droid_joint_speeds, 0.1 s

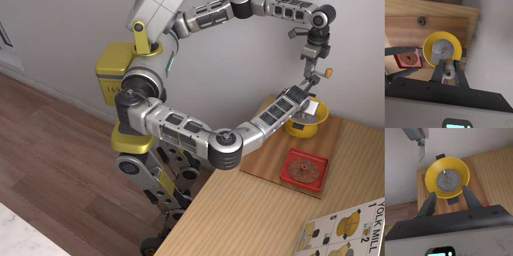R joints 86 26 -88 80 -81 47 -17, 566 20 186, 27 63 -73, 92 -39 -1, 62. L joints 108 14 -106 48 111 -94 2, 583 141 257, -1 0 -100, 50 87 0, 24. Torso joints 424. Base. Camera 369 -867 955, -16 69 -71, 98 17 -6

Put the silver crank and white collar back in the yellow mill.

[-0.66, 0.54, 0.38, 0.25, 0.46, -0.36, -1.10, 0.43, -0.25, -0.25, -0.09, -0.18, -0.05, 0.27, -0.39, 1.00, -0.001, 0.000, 0.000, 0.00]
